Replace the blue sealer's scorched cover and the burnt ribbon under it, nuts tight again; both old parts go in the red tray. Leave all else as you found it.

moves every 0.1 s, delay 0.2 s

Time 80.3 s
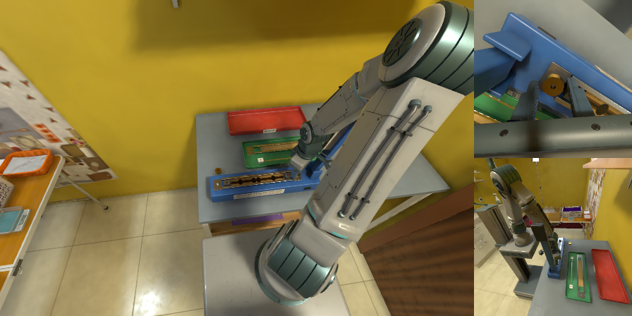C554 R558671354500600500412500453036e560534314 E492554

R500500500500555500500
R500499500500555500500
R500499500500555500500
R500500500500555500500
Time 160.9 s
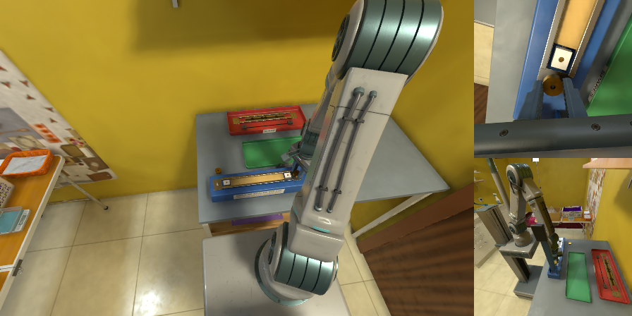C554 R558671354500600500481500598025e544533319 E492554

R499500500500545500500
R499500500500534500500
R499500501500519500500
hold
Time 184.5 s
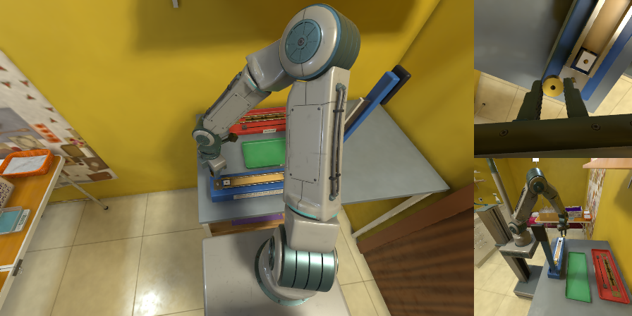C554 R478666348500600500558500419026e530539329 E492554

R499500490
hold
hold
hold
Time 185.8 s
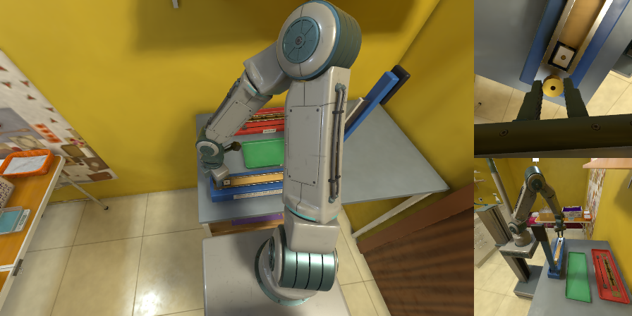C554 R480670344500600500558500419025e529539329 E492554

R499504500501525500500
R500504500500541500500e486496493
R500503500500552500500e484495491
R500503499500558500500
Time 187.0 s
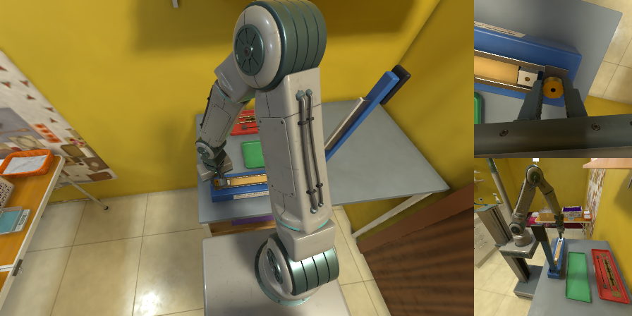C554 R481671344500600501403500475025e511533318 E492554

R499500500500559501500
R499500500500558501500
R499500500499558500500e489500493
R500500500500558501500
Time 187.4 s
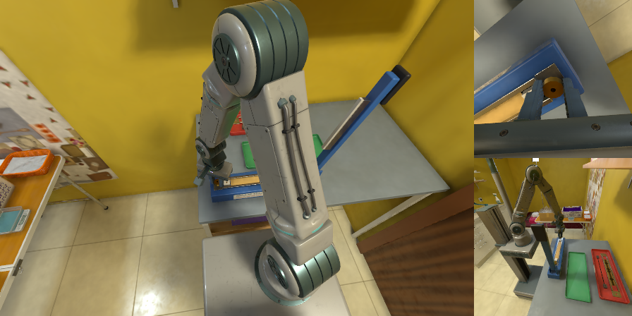C554 R481671344500600501417500555025e504533313 E492554

R500501499500558501500
R500501499500557500500
R500501499499555500500
R500501499500547500500
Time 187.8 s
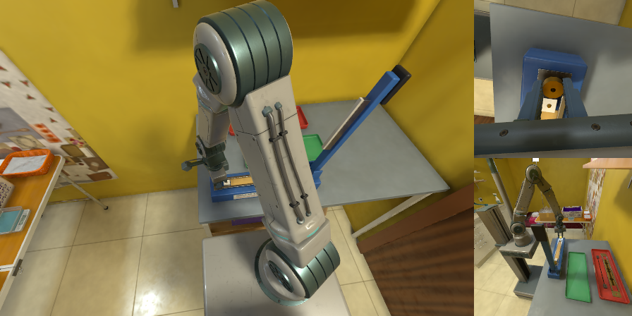C554 R481671344500600500483500599025e499533309 E492554

R500501499500536501500
R500501499500520501500
R500501499500508500500
R500501499500501500500
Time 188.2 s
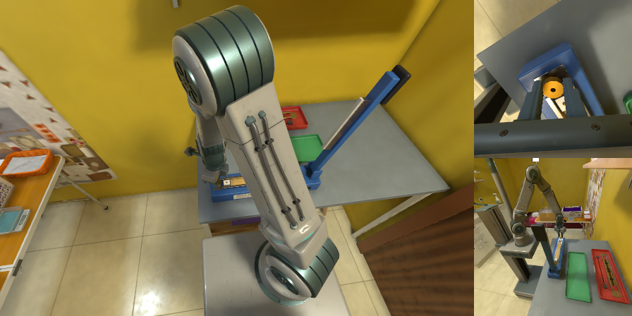C554 R481671344500600500535500594025e495533307 E492554

hold
hold
R500500499499486500511
R500500499500472500500
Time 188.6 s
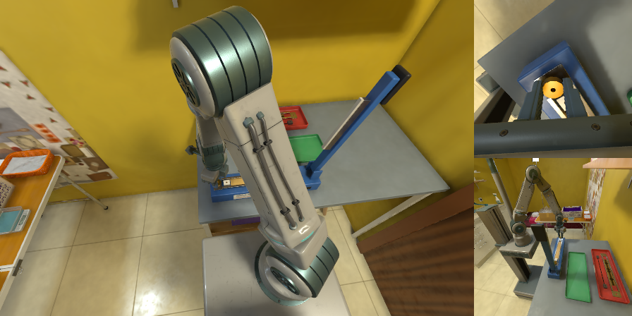C554 R481671344500600500536499593025e495533307 E492554

R500500499500457500500
R501499500500448500500
R500499500500443500500
R500499500500442500500e519499513
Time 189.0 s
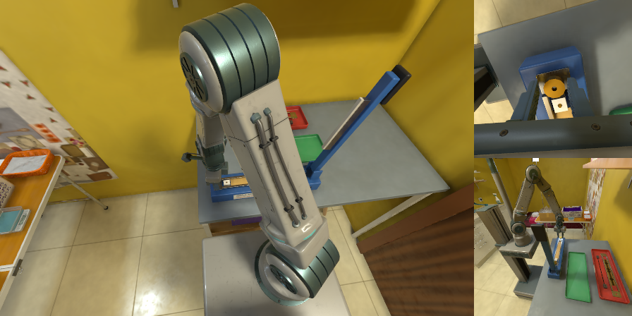C554 R481671344501600500484500599036e498533309 E492554

R500500500499442500500
R500500501499442500500
R500500500500442500500
R500500500500443500500
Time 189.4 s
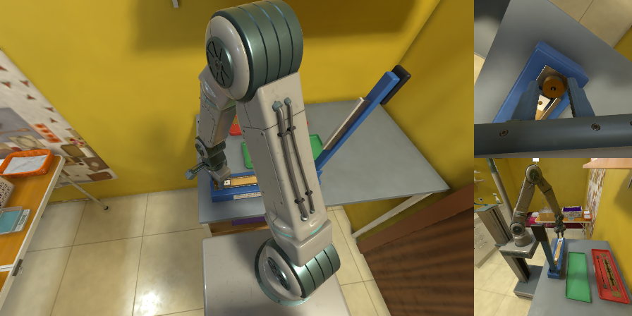C554 R480671344500600500417500556036e506533314 E492554

R500500500500443500500
R500500501500443500500
R500500500500442500500
R501500499500442500500
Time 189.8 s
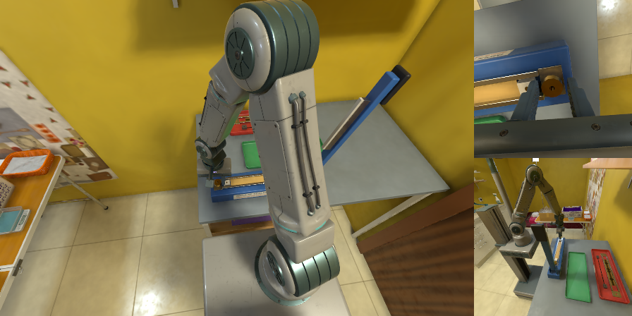C554 R480671344500600500403500478036e511533318 E492554

R501501499499442500500
R500501500499443499500
R500500501500443500500
R500500500500442500500
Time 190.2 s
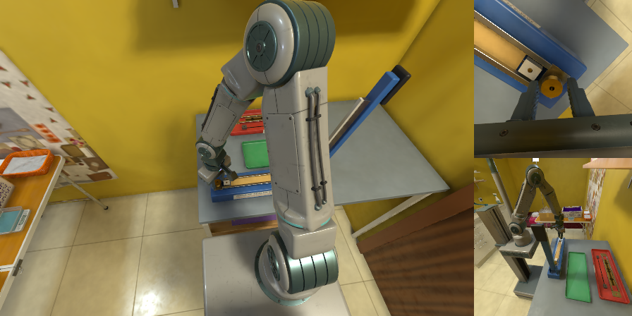C554 R480671344500600500459500409036e518535322 E492554

R501500500500442500500e520508514
R500500500500444500500
R500500500500453500500
R500500499500466500475
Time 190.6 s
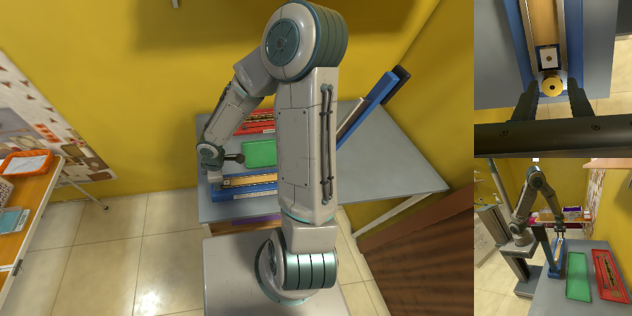C554 R481671344500600500528500404036e526538328 E492554

R500500500500492500500
R501500500500518500500
R500500500500540500500
R500500499500552500500
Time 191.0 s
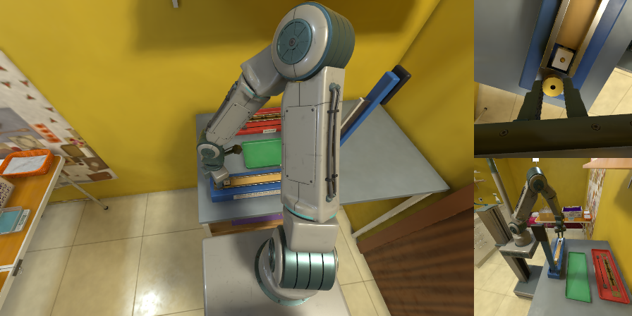C554 R481671344500600500544500410025e527539329 E492554

R500500499500557500500
R500500499500558500500
R500500499500558500500
R500500499500558500500e485496490
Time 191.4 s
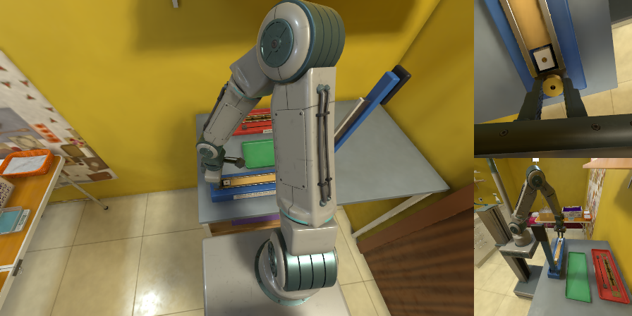C554 R481671344500600500470500405025e520535323 E492554

R500500499500558500500
R500500499500558500500
R500500499500558500500
R500500499500558500500
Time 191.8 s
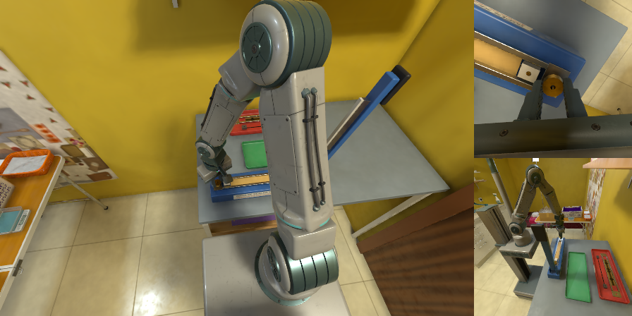C554 R481671344500600500410500457025e513534319 E492554

R499500499500558500500
R499500499500558500500
R499500499500558500500
R499500499500558500500
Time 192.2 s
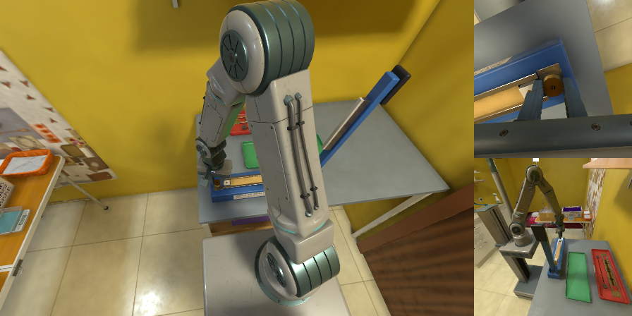C554 R481671344500600500407500537025e506533315 E492554

R499500499500558500500
R499500499500557500500
R499500499500557500500
R499500499500556500500
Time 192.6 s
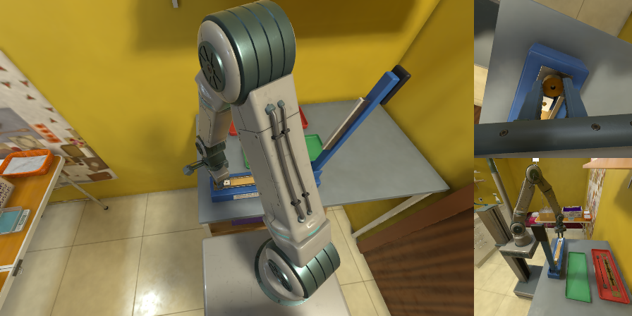C554 R481671344501600500473500596025e500533311 E492554

R499500499500548500500e491501493
R499500499500536500500
R498500499500520501500
R498500499500508500500
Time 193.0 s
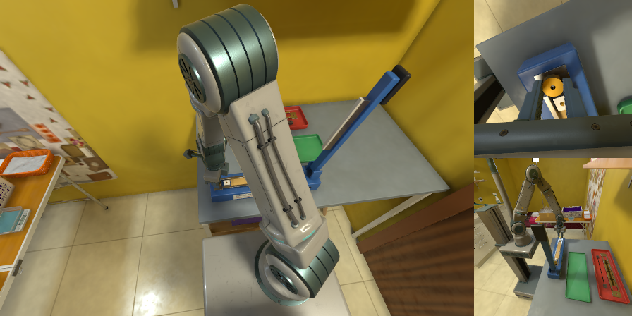C554 R481671344501600500530500596025e496533307 E492554

hold
hold
R499500499500486501511
R499500499500472501500
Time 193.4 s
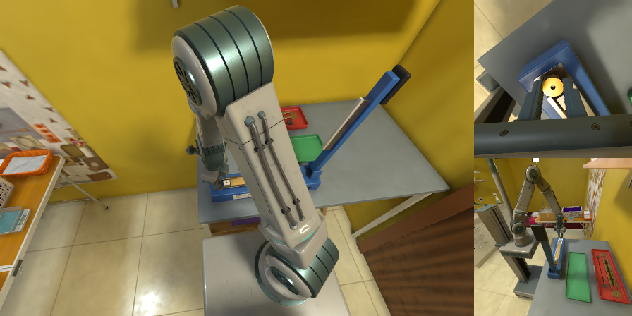C554 R481671344501600500537500593025e495533307 E492554

R499500500500457500500
R500500500500448500500
R500500500500443500500
R500499500500442500500
